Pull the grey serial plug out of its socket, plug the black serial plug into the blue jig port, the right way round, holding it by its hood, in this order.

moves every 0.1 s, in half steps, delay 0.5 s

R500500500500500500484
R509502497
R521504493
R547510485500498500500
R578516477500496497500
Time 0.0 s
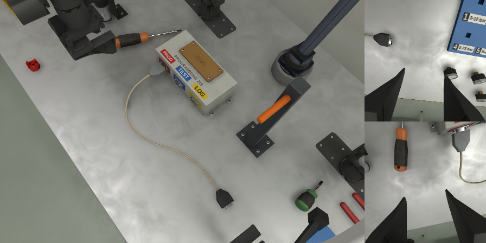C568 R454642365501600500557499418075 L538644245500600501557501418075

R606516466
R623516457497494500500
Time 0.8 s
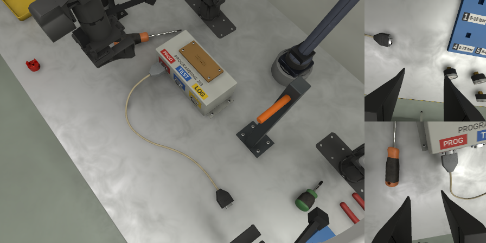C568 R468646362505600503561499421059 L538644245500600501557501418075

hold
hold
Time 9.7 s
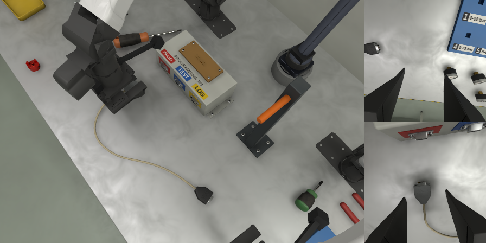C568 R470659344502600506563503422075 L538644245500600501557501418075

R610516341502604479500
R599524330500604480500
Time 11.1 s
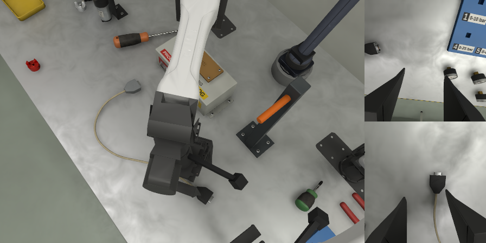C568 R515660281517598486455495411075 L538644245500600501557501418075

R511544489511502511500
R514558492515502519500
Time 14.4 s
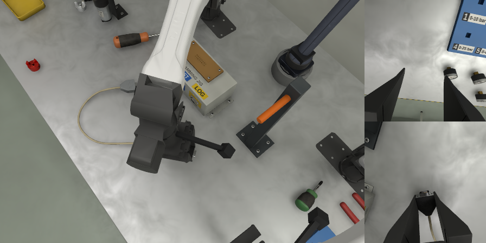C568 R504661302514599498480500402032 L538644245500600501557501418075

R457490610490416510500
R479488579493434510500
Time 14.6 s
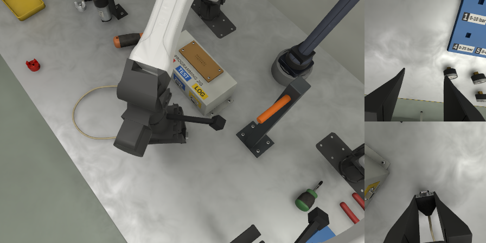C568 R500661313515599501501501400032 L538644245500600501557501418075

R498486552494452508500
R505488531
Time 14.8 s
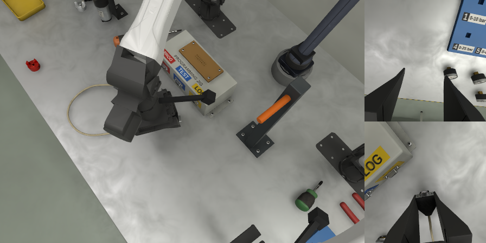C568 R496661324515599504522501402032 L538644245500600501557501418075

R508490520496478504500
R507492510496486504500
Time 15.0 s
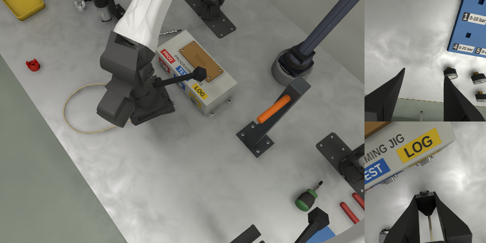C568 R492662333513599506540500409032 L538644245500600501557501418075

hold
hold
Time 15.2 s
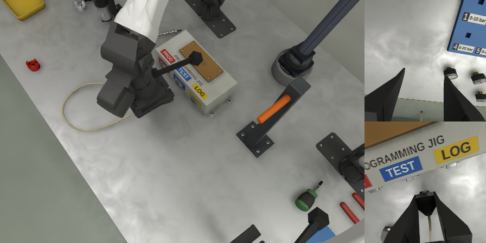C568 R491661340511599508555500417032 L538644245500600501557501418075

hold
R503492500
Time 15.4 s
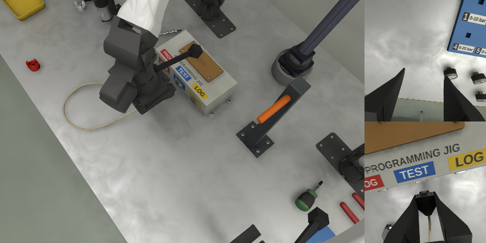C568 R492661342510599508558500419032 L538644245500600501557501418075

R504492501496494504500
R510490504
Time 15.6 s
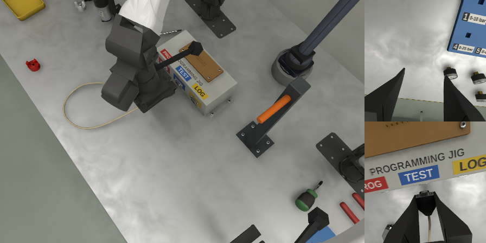C568 R492661343510599508561500420032 L538644245500600501557501418075

R513490507497492503500
R515488507
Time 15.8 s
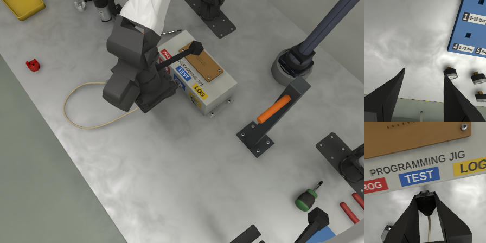C568 R493661343510599508561500421032 L538644245500600501557501418075

R515488510497492503500
R515490510
R514492509497492503500
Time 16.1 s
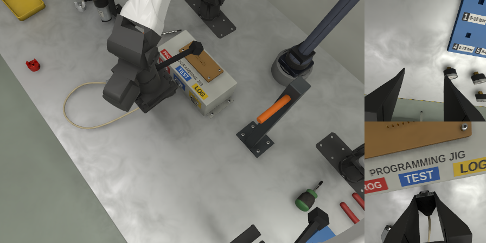C568 R493661343510599508561500421032 L538644245500600501557501418075

hold
R507494504
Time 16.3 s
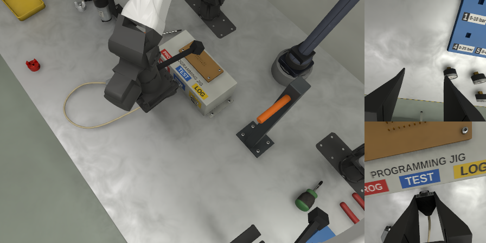C568 R494661343510599509562500421032 L538644245500600501557501418075

hold
hold
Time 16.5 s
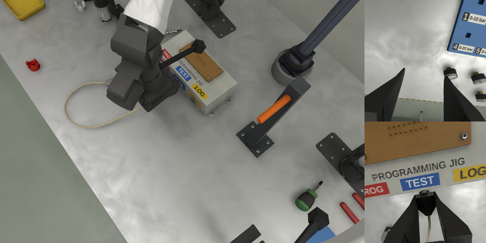C568 R494661344510599509562500422032 L538644245500600501557501418075

R521486521507496496500
R536478540516496487500
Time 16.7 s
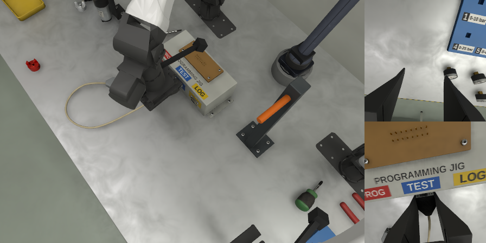C568 R495660344510599509563500422032 L538644245500600501557501418075

R553472557523496480500
R569466573531496472500
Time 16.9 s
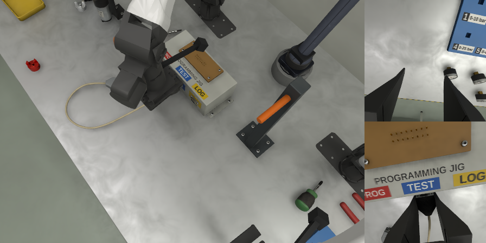C568 R495660344510599508563500422032 L538644245500600501557501418075

R584458588539498465500
R599448604546498458500
R613438618553500451500
R629432631558500445500
R644428636560502438500
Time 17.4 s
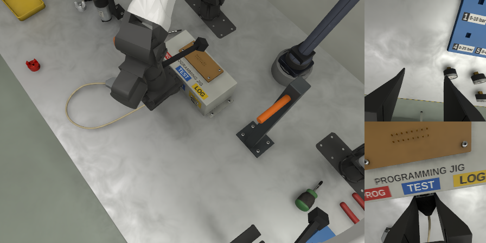C568 R496660345510599509563501423032 L538644245500600501557501418075

R660428637561502431500
R671426637563504424500
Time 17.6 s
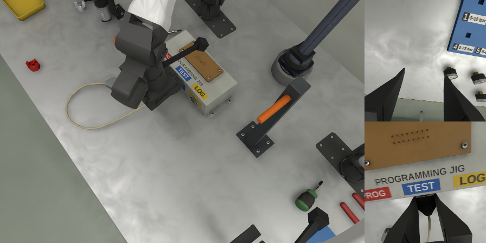C568 R496660345511599510564501423032 L538644245500600501557501418075

R680424637564504420500
R688424638566504416500
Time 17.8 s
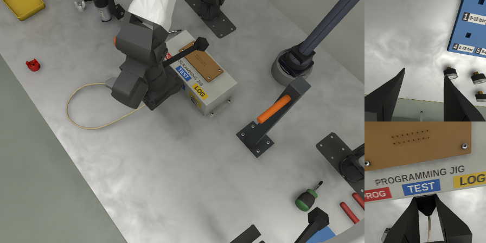C568 R496660345511599510564501423032 L538644245500600501557501418075

R694424638569502413500
R688420635566506413500
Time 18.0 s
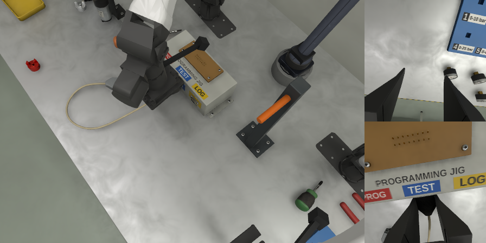C568 R497660346511599509564500423032 L538644245500600501557501418075

R684418636566508413500
R681418633
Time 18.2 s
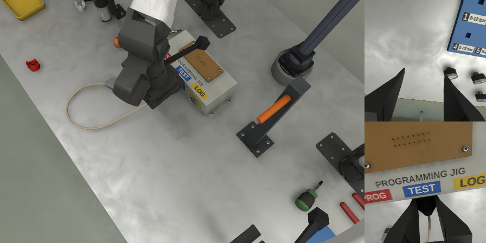C568 R497660346510599508564499423032 L538644245500600501557501418075

R683418632
R685418632567508414500
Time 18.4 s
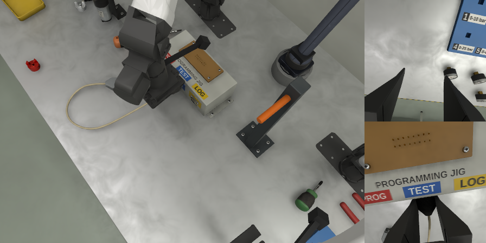C568 R497660346510599507564499424032 L538644245500600501557501418075

hold
hold
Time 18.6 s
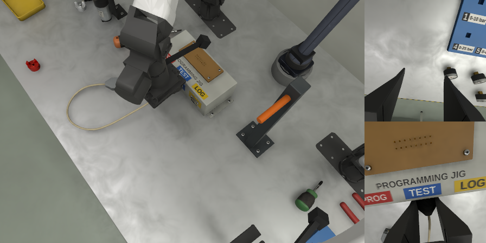C568 R498660346510599507565499424032 L538644245500600501557501418075

R652428629571506427500
R620438626573506440500
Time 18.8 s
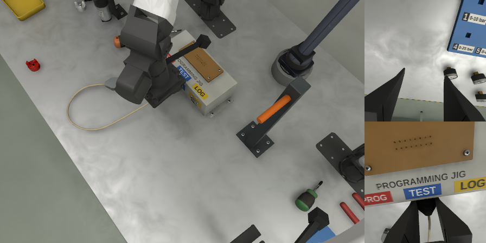C568 R498660346510599507565499424032 L538644245500600501557501418075

R599450610566506450500
R585462596557506455500
R570470577546506464500
R553478560534504472500
R536484540523504480500
R518490521514504489500
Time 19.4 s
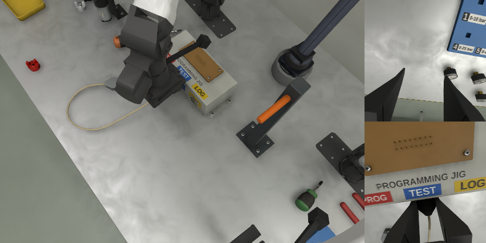C568 R498660346510599506565498424032 L538644245500600501557501418075

R501494501504504496500
R485496481494506506500
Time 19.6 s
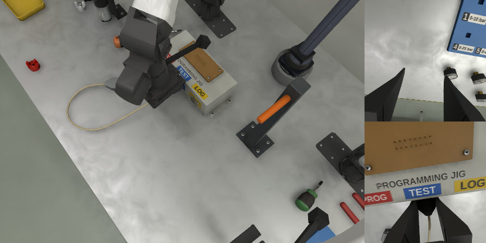C568 R497660346510599508565500424032 L538644245500600501557501418075

R465494461484506513500
R450490443476506521500
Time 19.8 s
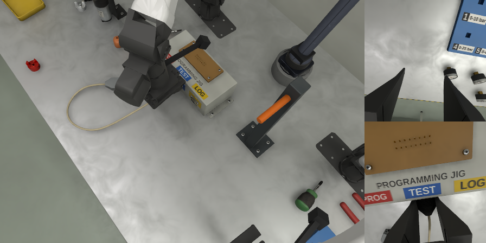C568 R497660346510599509564500424032 L538644245500600501557501418075

R447488440473506521500
R452488443476506518500
R465490456483504514500
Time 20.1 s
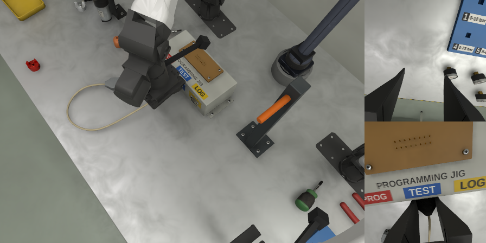C568 R496660345509599508564500423032 L538644245500600501557501418075

R480492469490504507500
R493494484496504501500
R503498497503502497500
R506498500504502496500
hold
hold
R503498497503504497527
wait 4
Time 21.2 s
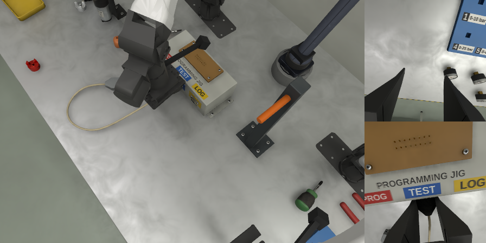C568 R496660346510599509564500423032 L538644245500600501557501418075

hold
hold
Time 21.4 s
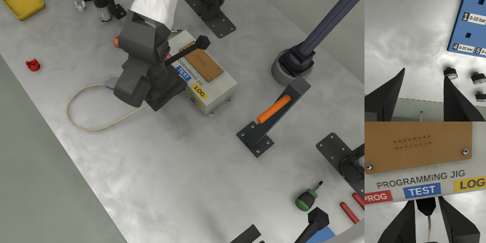C568 R496660346510599509564500423056 L538644245500600501557501418075

R499492496501502499500
R496482496
R492462494500500500500
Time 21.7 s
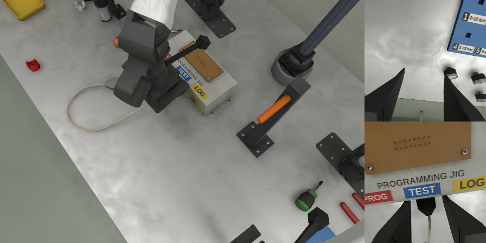C568 R496660346510599509564501423059 L538644245500600501557501418075

R486440491
R482418490
R482404493500498500500
R484406498
R489420508
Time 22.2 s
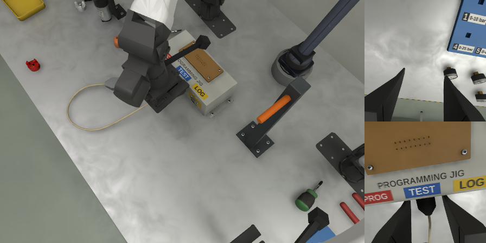C568 R496660346510599509564501423059 L538644245500600501557501418075

R497444517
hold
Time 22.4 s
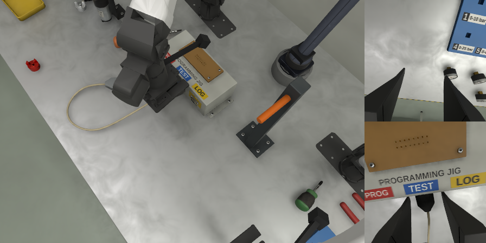C568 R496657345510599509563500423059 L538644245500600501557501418075

hold
hold
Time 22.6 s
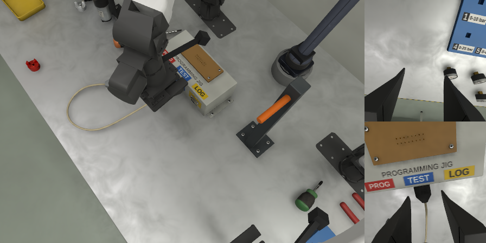C568 R494652343509599506563499423059 L538644245500600501557501418075

hold
R494500506
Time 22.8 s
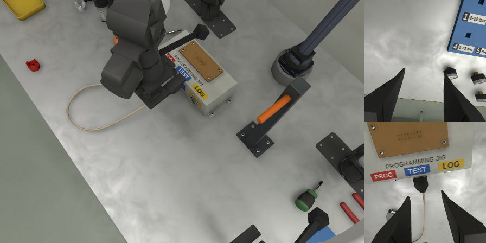C568 R493644341508600504564498423059 L538644245500600501557501418075

hold
hold
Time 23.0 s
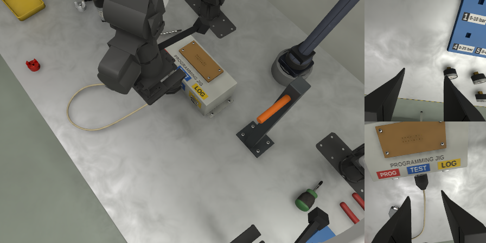C568 R493642342508599506564499423059 L538644245500600501557501418075

hold
hold
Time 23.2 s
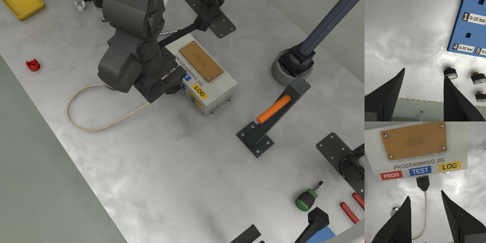C568 R494641343509599507564500423059 L538644245500600501557501418075

hold
hold
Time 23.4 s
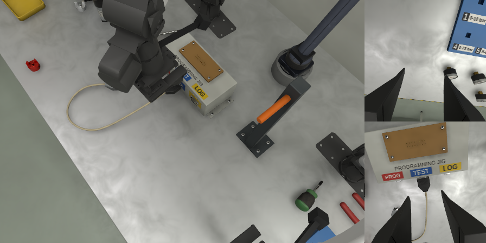C568 R494641343509599508564500423059 L538644245500600501557501418075

hold
hold
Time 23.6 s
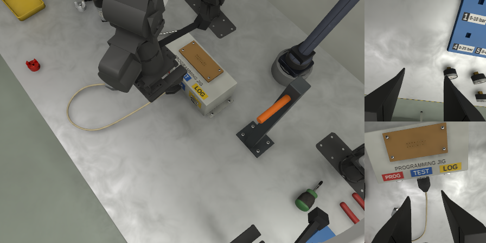C568 R494641343510599508564500423059 L538644245500600501557501418075

hold
hold
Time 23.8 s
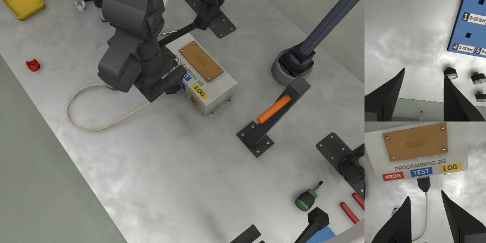C568 R494641343510599508564500423059 L538644245500600501557501418075

hold
hold
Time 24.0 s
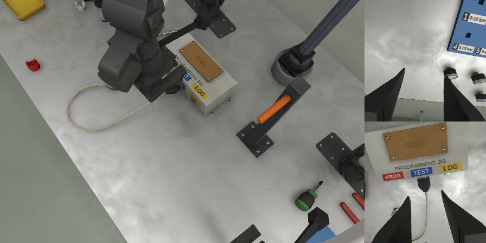C568 R494641343510599508564500423059 L538644245500600501557501418075

done
